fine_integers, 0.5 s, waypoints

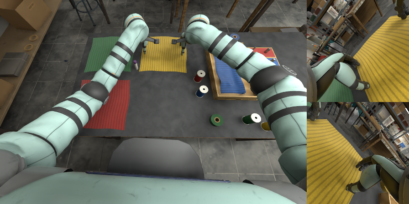R 686 -120 26, 0 -1 -100, 100 0 0, 53, tips 12 7 105, 18 71 106, 3 72 106. L 685 80 26, 0 1 -100, -100 -1 0, 52, tips 12 -7 105, 18 -72 105, 3 -72 105. Base. Camera 190 3 494, 35 3 -94, 5 -100 -1
68596,-12026,2574,22182,22206,-108,5269,1247,651,10463,1781,7145,10552,300,7215,10551,68545,8028,2644,-22262,22061,73,5228,1227,-721,10468,1753,-7200,10544,314,-7219,10510,0,0,0

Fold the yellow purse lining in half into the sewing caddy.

68995,-12005,974,22372,22084,-12,5279,1250,622,10459,1779,7165,10552,303,7234,10553,68944,8049,1044,-22266,22080,36,5235,1227,-700,10466,1751,-7220,10543,316,-7238,10513,6,-2,0
